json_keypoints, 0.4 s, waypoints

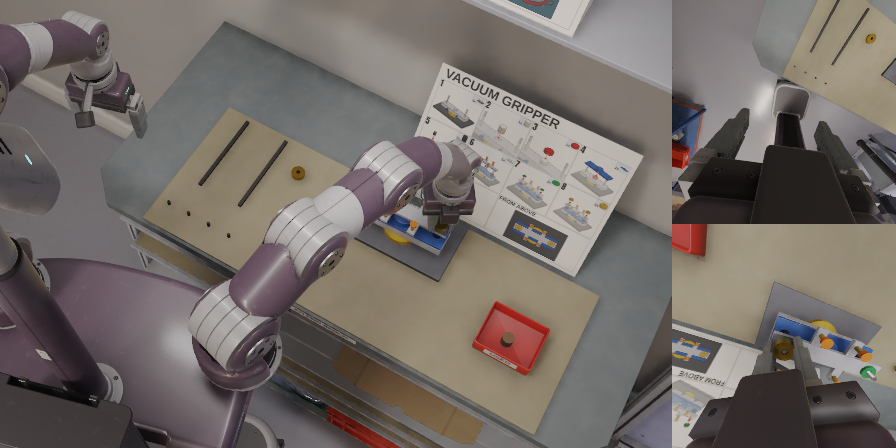R 494 -452 114, -1 0 -100, -28 96 0, 27. L 396 142 370, 0 0 -100, 0 -100 0, 94. Base. Camera -349 -407 1627, 46 9 -88, 25 -97 3
{"right": {"points": [495.1, -452.2, 233.8, 500.9, -474.9, 113.8, 487.7, -429.5, 113.8]}, "left": {"points": [395.8, 142.6, 490.0, 396.3, 85.1, 370.2, 396.3, 199.1, 369.8]}, "base": [0.0, 0.0, 0.000]}

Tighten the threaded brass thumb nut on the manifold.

{"right": {"points": [494.7, -452.1, 233.5, 501.9, -481.9, 113.5, 486.4, -422.5, 113.5]}, "left": {"points": [396.0, 141.5, 490.2, 395.9, 84.6, 370.1, 395.9, 198.6, 370.2]}, "base": [0.3, -0.2, 0.000]}
